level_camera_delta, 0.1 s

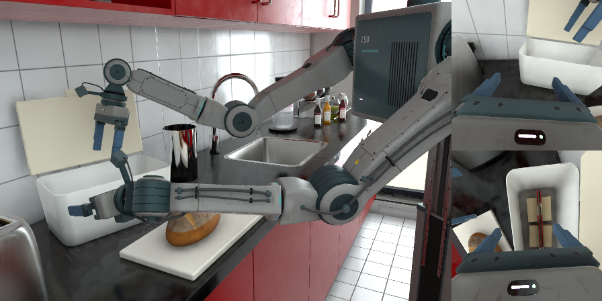R -334 252 991, -21 96 -18, -65 0 76, 110. L -301 323 797, -73 28 62, 65 0 76, 110. Camera 480, -1 26 97, 100 4 0

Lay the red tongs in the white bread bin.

R507478462500500500500 L500500499500500500501
